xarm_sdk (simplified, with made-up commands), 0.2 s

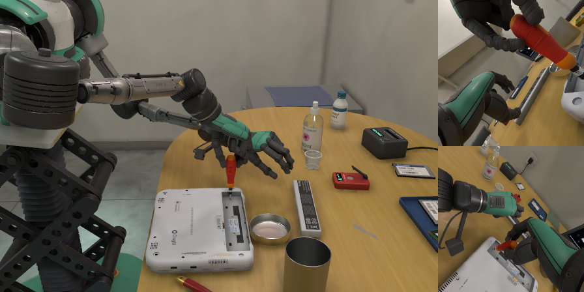R 489 -168 127, -2 -2 -100, 97 24 -2, 15, tips 14 30 124, 24 59 125, 7 63 125, -10 43 56, -22 42 51. L 617 -116 70, 68 -27 -69, -45 59 -67, 44, tips 15 -17 124, 23 -76 125, 6 -76 125, -10 -40 66, -22 -39 59. Camera 439 -1012 574, 2 90 -43, 100 -3 0
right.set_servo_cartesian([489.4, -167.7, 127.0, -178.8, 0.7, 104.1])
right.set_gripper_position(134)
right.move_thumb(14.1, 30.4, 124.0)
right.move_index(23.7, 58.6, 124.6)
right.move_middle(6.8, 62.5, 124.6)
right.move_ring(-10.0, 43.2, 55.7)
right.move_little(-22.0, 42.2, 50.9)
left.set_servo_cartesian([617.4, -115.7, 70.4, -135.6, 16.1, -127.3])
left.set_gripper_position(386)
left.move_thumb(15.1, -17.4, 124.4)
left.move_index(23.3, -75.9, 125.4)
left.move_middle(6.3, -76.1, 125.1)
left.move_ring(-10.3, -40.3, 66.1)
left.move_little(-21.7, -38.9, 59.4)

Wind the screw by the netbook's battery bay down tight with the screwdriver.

right.set_servo_cartesian([490.4, -167.8, 124.6, -179.3, 0.7, 76.1])
right.set_gripper_position(4)
right.move_thumb(21.1, 58.4, 113.0)
right.move_index(21.6, 48.7, 121.2)
right.move_middle(5.7, 47.4, 117.7)
right.move_ring(-10.1, 43.4, 55.4)
right.move_little(-21.6, 42.2, 51.0)
left.set_servo_cartesian([618.0, -115.8, 70.0, -135.6, 16.0, -127.3])
left.set_gripper_position(389)
left.move_thumb(15.4, -17.0, 124.3)
left.move_index(23.3, -75.6, 125.3)
left.move_little(-21.5, -38.9, 59.5)
